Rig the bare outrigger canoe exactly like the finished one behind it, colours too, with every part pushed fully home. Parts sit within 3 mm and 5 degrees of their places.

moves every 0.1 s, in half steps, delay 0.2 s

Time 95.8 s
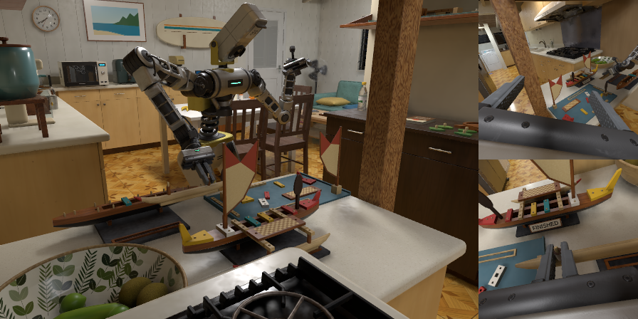C517 R476597509547557433418500443011e415504559 L571514674501506400408538501110e560581738

R404518463
R422528468
R445536476
R468536483
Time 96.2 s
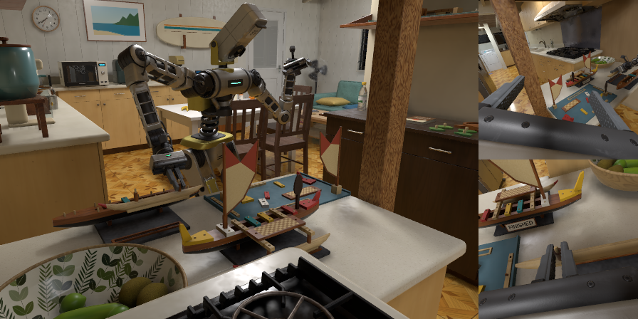C517 R454599501546557432417500444011e409503563 L571514674501506400408538501110e560581738

R486532488
R497520494
R499508497
hold
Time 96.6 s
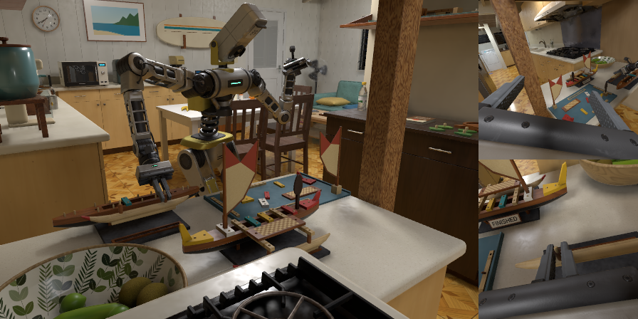C517 R446606497546557432417500444011e408509561 L571514674501507400408538501110e560581738

hold
R508512489
R517524477498500499500
R520530472
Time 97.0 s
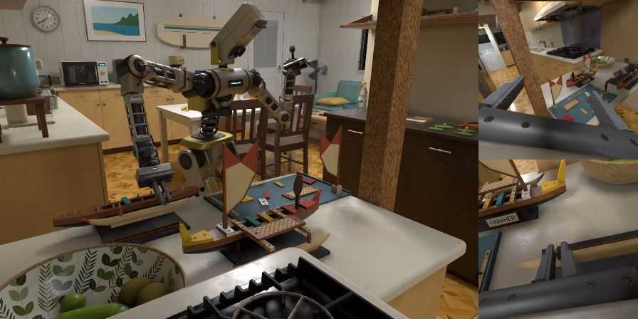C517 R446608497546557432417500444011e408510561 L571514674501507400408538501110e560581738

R516528475
R510520485
R503512495
R500506500
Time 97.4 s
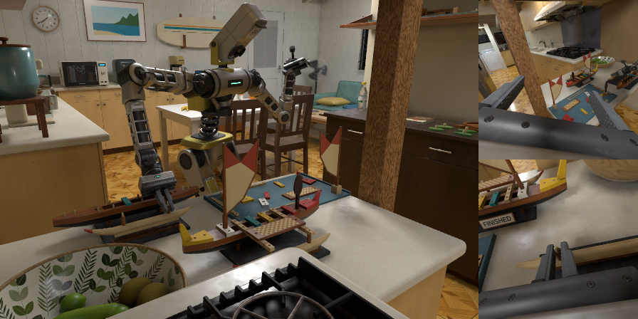C517 R449614491547556432417500444011e409518558 L571514674501507400408538501110e560581738

R498506499
R500508500
R500508500
R499510502
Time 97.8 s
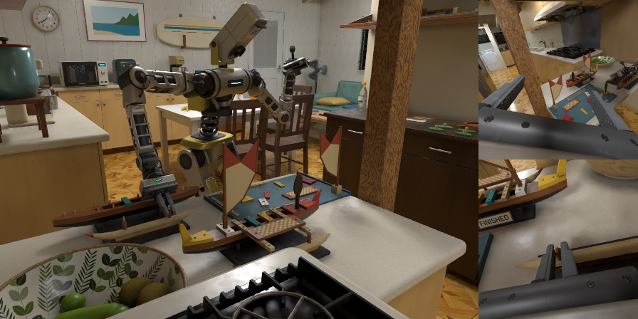C517 R450616491547556432417500444011e410520557 L571514674501507400408538501110e560581738

R499510502
hold
hold
hold
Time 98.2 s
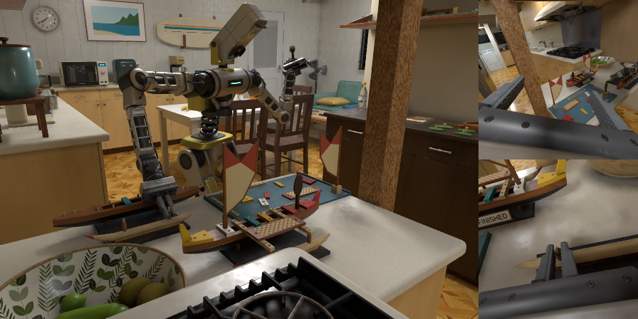C517 R450617491547556432417500444011e410522557 L571514674501506400408538501110e560581738

R500506500502500501512
hold
hold
R500500500
R498494504
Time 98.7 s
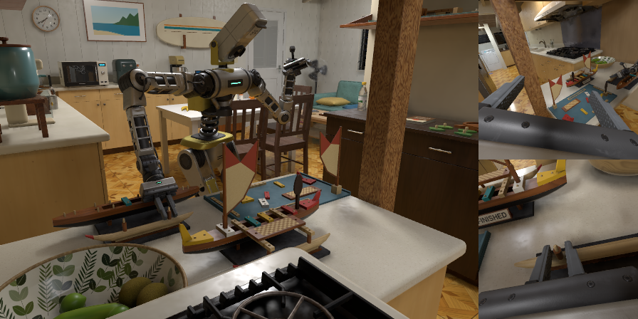C517 R450618491547557432417500444023e410522557 L571514673501507400408538501110e560581738

R496482507
R493470508
R494464511
R495462509
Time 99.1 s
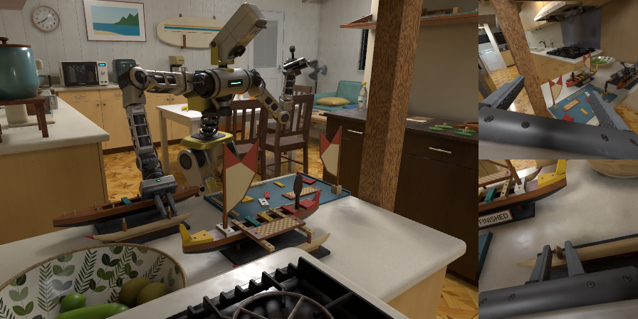C517 R449616491546557432417500444023e410520557 L571514673501507400408538501110e560581738

R495464504
R499474502
hold
R500498500
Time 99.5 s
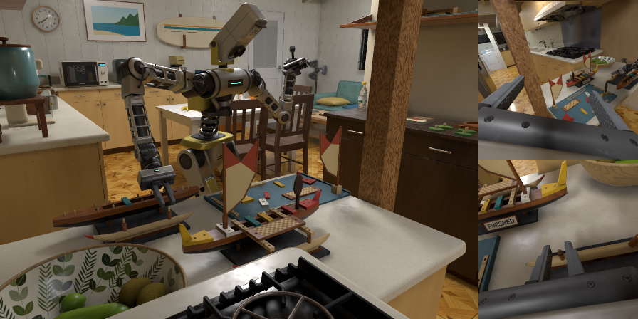C517 R448608493546557432417500444023e409513560 L571514674501507400408538501110e560581738

hold
hold
R502500501
R512496500497500496500
R527490497495500493500
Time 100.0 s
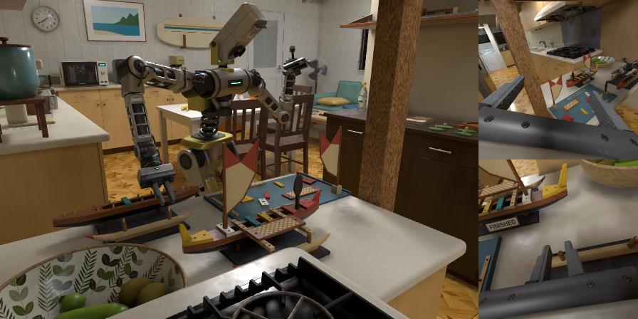C517 R448607493546557432417500444023e409511560 L571514674501507400408538501110e560581738

R547482494492502486500e493516501
R563472493487504482500e493518501
R576462491486506481500e494524499
R584452492484508480500e497524496
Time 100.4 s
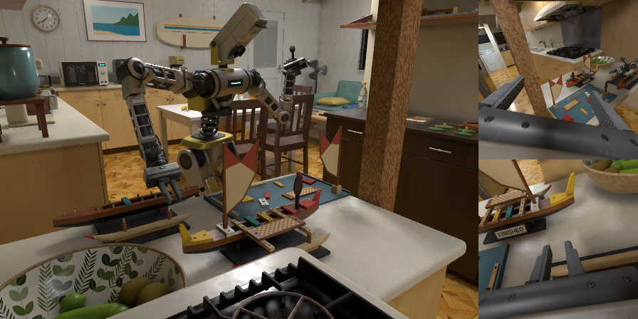C517 R456604492550550429417504444023e408513560 L571514674501507400408538501110e560581738

R590444494482510479500e498528495
R591438497484512480500e505530491
R590434502487514482500e505532491
R586436510492514486500e505532491
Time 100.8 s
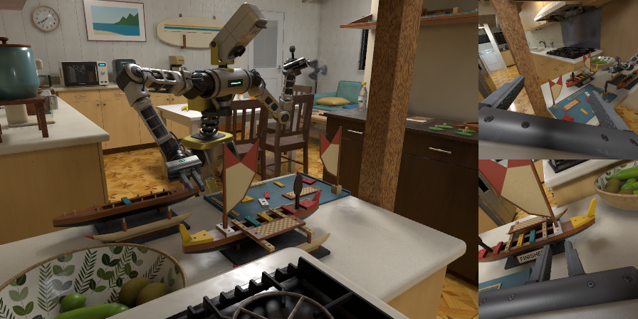C517 R474593491551533420414510449023e407518559 L571514674501507400408538501110e560581738

R581436519498514492500
R578442529502512496500
R575446539506508501500
R572452548510502508500
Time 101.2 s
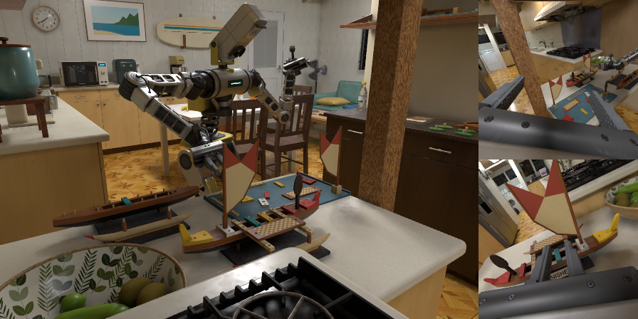C517 R492579494545525414411516458023e409525557 L571514674501507400408538501110e560581739

R567456557513494514500
R561462563514488517500
R552466567511484517500
R543470567510482519500
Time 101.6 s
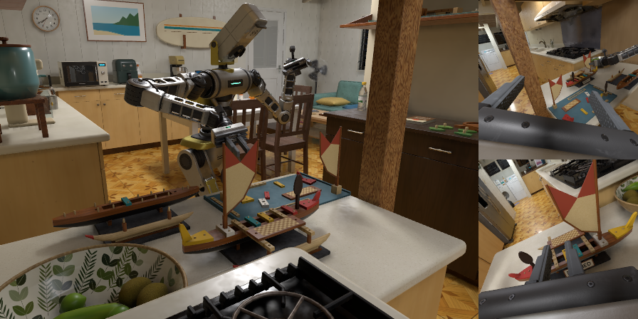C517 R507569505543534416410513459023e414530554 L571514674501507400408538501110e560581738

R535476560508482518500
R528480554505482516500e517502489
R520486543504484514500e514496492
R513490530502490508500e511498492
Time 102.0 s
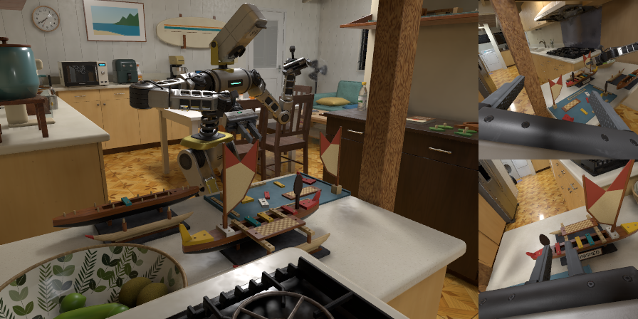C517 R516563519548546425415504448023e418532551 L571514674501507400408538501110e560581738

R507496515502494505500e506500494
R502498505
hold
hold
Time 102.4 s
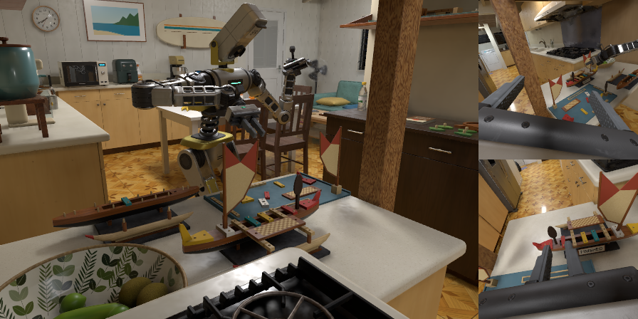C517 R519561524550550429418500442023e420532550 L571514674501507400408538501110e560581738

hold
R506488506500500500507
R515476515
R527474533502502501500
R537482552
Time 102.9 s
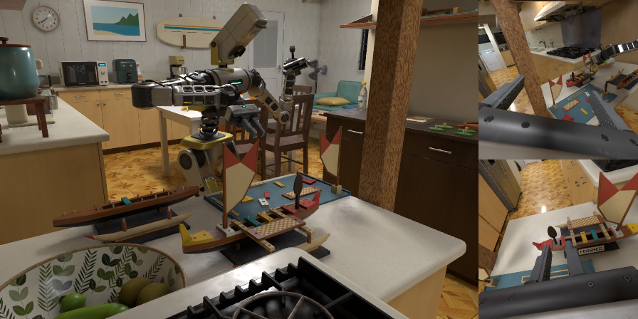C517 R519560525550550429418500442030e421532550 L571514674501507400408538501110e560581738

R547488572502502501500
R553492586502502501500e614522476
R551496594504502502500
R546500598504504502500
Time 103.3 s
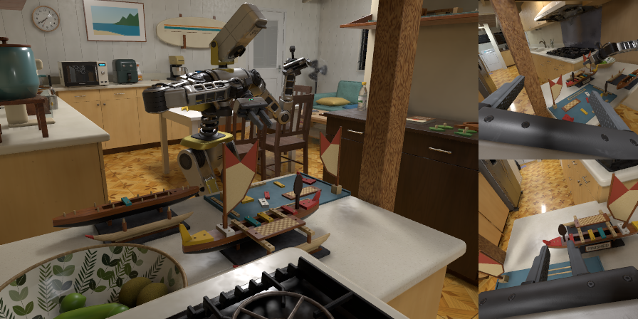C517 R527555536549551429418500443030e434536545 L571514674501507400408538501110e560581738

R536510593504504502500
R529514584504502502500e606508515
R523522583504502502500e595456513
R520534588504502502500e600412521
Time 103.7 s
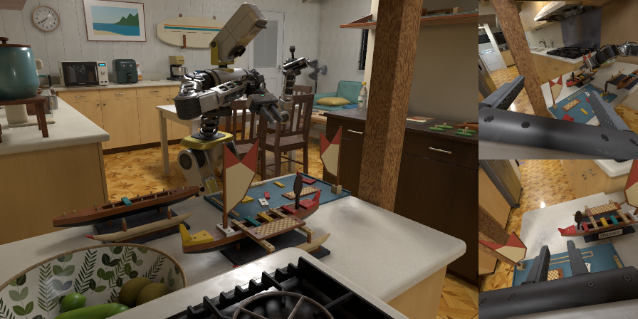C517 R536555554547553430417500445030e462540544 L571514674501507400408538501110e560581738

R515548586504504502500e600418534
R509570576505504503500e592456541
R506588560507504504500e577492542
R503600545505504503500e566506541
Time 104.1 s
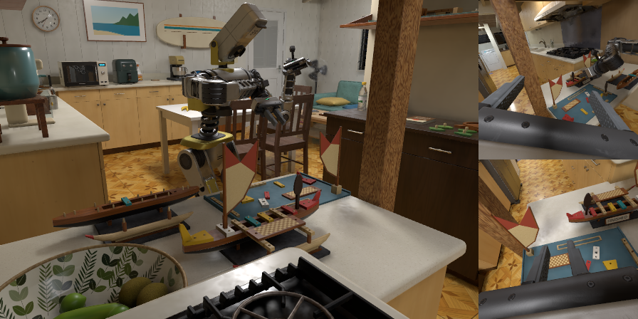C517 R541563575545555430416500446030e483528549 L571514674501507400408538501110e560581739

R501608532505502503500e556510540
R502610522505502503500e550512539
R500608512505502503500
R499600506504502502500
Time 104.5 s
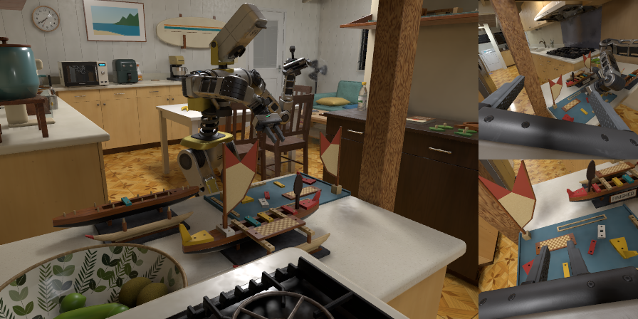C517 R542584585542558430414500449030e499527558 L571514674501507400408538501110e560581738

R498586504504502502500
R501568503
R501550503
R499534502
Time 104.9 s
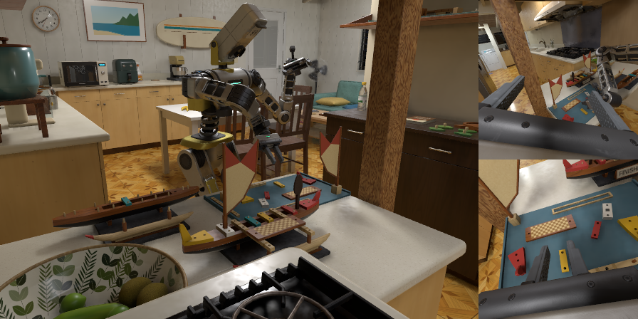C517 R542603587540560431413500450030e504537564 L571514674501507400408538501110e560581738

R500524500e494522499
R500522500
R501518498
R500510500
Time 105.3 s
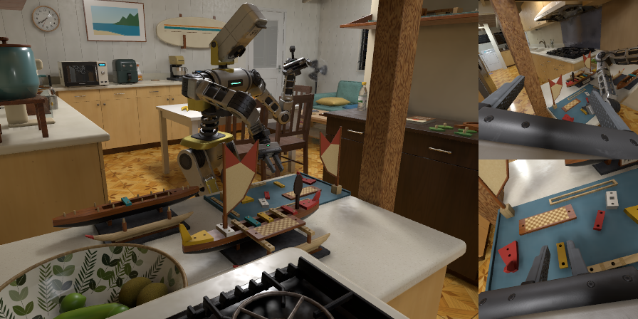C517 R542614587539561431413500450030e504543565 L571514674501507400408538501110e560581738

hold
hold
R504512497502502501500
R506526494
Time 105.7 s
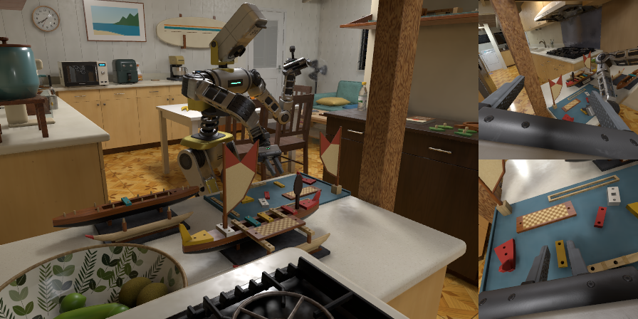C517 R542616587539561431413500450030e504545565 L571514674501507400408538501110e560581738

R507534492
R506534489
R505528491
R503522495
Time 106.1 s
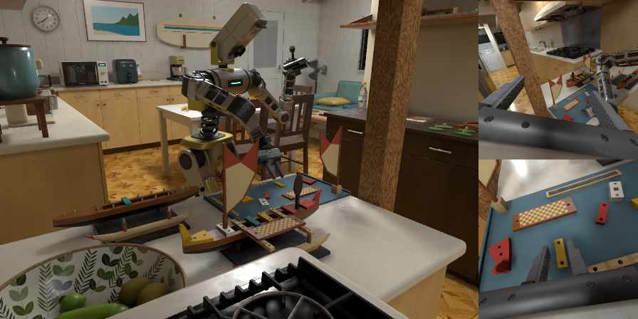C517 R543621586538562431413500451030e504548566 L571514674501507400408538501110e560581738

R502512496
R502506496
R501504498
hold
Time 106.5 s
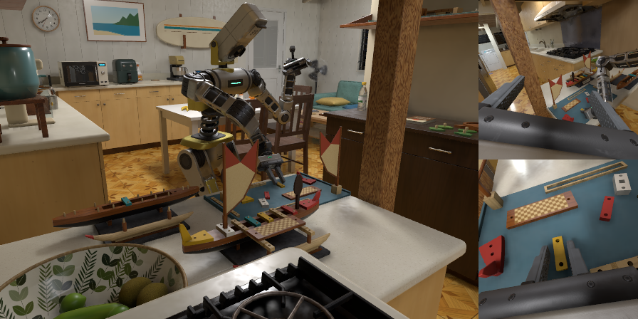C517 R544626584538562431413500451030e503550566 L571514674501507400408538501110e560581738

hold
hold
R500500500500500500470
hold
hold
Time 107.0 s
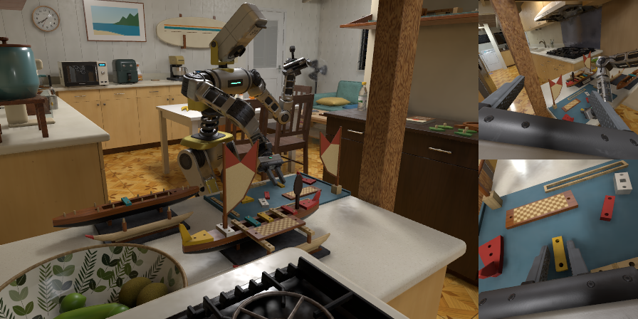C517 R544626584538562431413500451030e503550566 L571514674501507400408538501110e560581738

hold
R500490500
R500476500
R502456501
